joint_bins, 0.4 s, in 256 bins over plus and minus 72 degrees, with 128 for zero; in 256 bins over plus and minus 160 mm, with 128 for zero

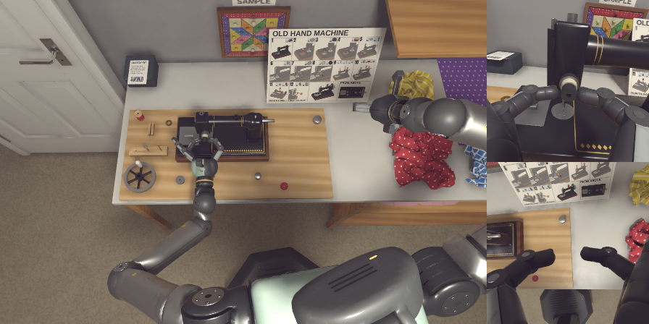R joints 139 57 -116 129 -74 -3 -101, 541 -270 377, 57 0 -82, -13 -99 -9, 28, tips 0 -24 129, 23 99 133, 0 22 131, -23 101 131. L joints 27 49 -78 101 58 -16 134, 631 223 145, 99 -13 6, -13 -99 2, 20, tips 0 19 128, 23 -103 129, 0 -18 130, -23 -102 129. Torso joints 766. Base. Camera 140 157 1199, 34 -5 -94, -16 -99 -1

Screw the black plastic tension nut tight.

128 128 128 128 128 128 128 57 128 128 128 128 128 128 128 128 128 128 128 128 128 128 128 128 128 128 126 33 128 125 128 128 128 128 128 131 128 128 128 128 128 128 128 128
